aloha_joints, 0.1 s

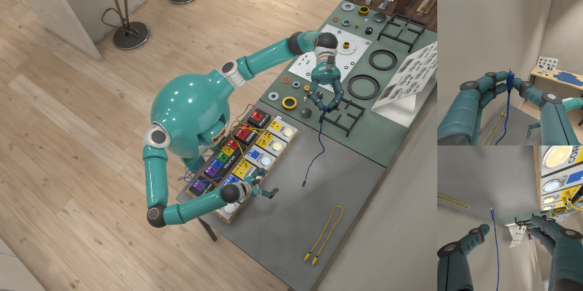R joints 85 61 -51 106 104 -54 -106, 508 -9 165, 14 76 -63, -97 22 6, 70, tips 0 -44 145, 12 43 146, -12 43 147. L joints 128 76 -59 75 -54 49 -102, 586 153 616, 62 -78 -10, -78 -63 1, 6, tips 0 12 144, 12 -12 146, -12 -12 146. Torso joints 441. Base. Camera 864 -398 1475, -43 24 -87, 68 72 -13
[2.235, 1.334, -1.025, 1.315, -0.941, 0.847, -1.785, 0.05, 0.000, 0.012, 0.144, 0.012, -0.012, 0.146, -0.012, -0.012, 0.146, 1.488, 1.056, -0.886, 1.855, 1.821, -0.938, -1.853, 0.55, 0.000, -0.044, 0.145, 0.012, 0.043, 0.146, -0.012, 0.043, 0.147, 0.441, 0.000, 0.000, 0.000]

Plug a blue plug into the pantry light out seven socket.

[2.332, 1.306, -1.054, 1.197, -0.926, 0.929, -1.802, 0.00, 0.000, -0.001, 0.138, 0.012, -0.002, 0.141, -0.012, -0.001, 0.141, 1.504, 1.050, -0.991, 2.018, 1.398, -0.761, -1.386, 0.55, 0.000, -0.044, 0.145, 0.012, 0.042, 0.147, -0.012, 0.042, 0.147, 0.442, 0.000, 0.000, 0.000]
